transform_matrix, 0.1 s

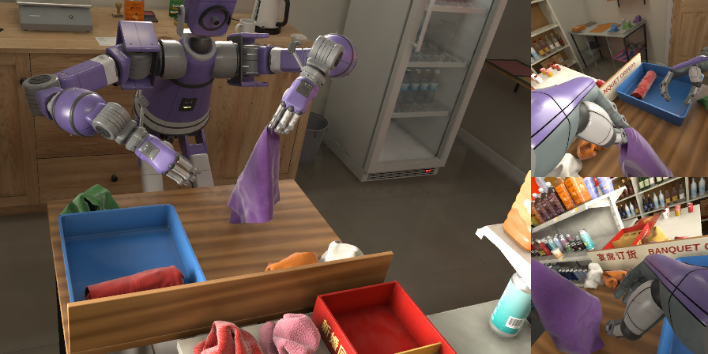R 559 -146 202, -14 80 -58, 99 17 0, 35, tips 15 22 124, 21 72 125, 4 72 126, -13 72 122. L 580 58 323, -20 -28 -94, -82 58 0, 0, tips 14 -40 125, 22 -51 126, 4 -48 126, -13 -47 121. Base. Camera 1686 -533 927, -75 40 -52, 38 91 16
right matrix: -0.100 0.985 -0.140 0.559 0.569 0.172 0.804 -0.146 0.816 0.000 -0.577 0.202; gripper: 0.035; thumb: 0.015 0.022 0.124; index: 0.021 0.072 0.125; middle: 0.004 0.072 0.126; ring: -0.013 0.072 0.122
left matrix: -0.542 -0.816 -0.199 0.580 -0.766 0.577 -0.283 0.058 0.346 0.000 -0.938 0.323; gripper: 0.000; thumb: 0.014 -0.040 0.125; index: 0.022 -0.051 0.126; middle: 0.004 -0.048 0.126; ring: -0.013 -0.047 0.121
base: 0.000 0.000 0.000

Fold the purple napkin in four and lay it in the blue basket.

right matrix: -0.080 0.991 -0.112 0.557 0.572 0.137 0.809 -0.144 0.816 0.000 -0.577 0.201; index: 0.021 0.073 0.125; middle: 0.004 0.072 0.125; ring: -0.012 0.072 0.121
left matrix: -0.494 -0.850 -0.182 0.583 -0.798 0.526 -0.294 0.058 0.346 0.000 -0.938 0.334; thumb: 0.017 -0.061 0.117; index: 0.020 -0.038 0.120; middle: 0.004 -0.043 0.123
